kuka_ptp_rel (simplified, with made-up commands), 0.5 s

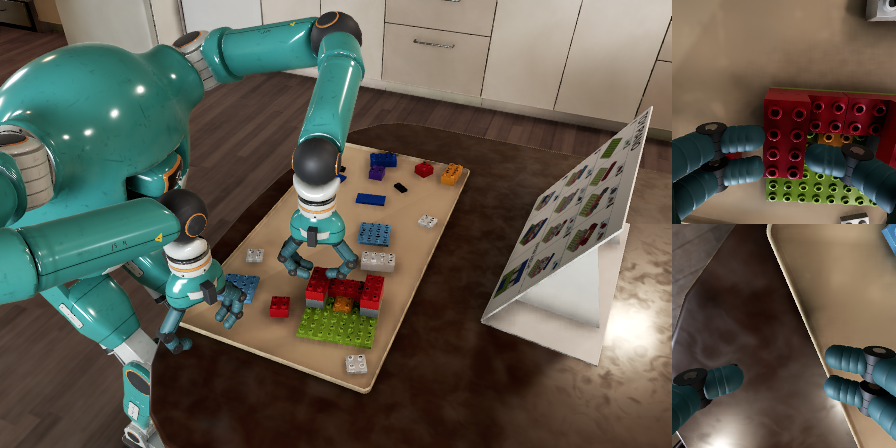R joints 124 84 -93 134 95 -76 5, 396 -212 45, 1 -1 -100, 34 94 -1, 53, tips 0 -36 133, 12 34 134, -12 34 134. L joints 137 37 -99 89 -70 72 89, 503 -27 57, -1 0 -100, 97 23 -1, 25, tips 0 22 128, 12 -20 129, -12 -20 129. Torso joints 325. Base. Camera 832 -648 722, -34 71 -62, 90 43 0

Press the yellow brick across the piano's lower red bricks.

R: PTP_REL {A1 -0.20, A2 -0.08, A3 -0.12, A4 -0.03, A5 -0.19, A6 0.15, A7 0.01}
R: GRIP(53.2)
L: PTP_REL {A1 -1.38, A2 13.91, A3 -1.82, A4 6.68, A5 -1.60, A6 0.01, A7 -10.57}
L: GRIP(27.8)
L: SET_thumb({thumb_x 0.0, thumb_y 0.1, thumb_z 1.1})
L: SET_index({index_x 0.0, index_y -0.6, index_z 1.1})
L: SET_middle({middle_x 0.0, middle_y -0.6, middle_z 1.1})
SET_torso({t1 1.2})
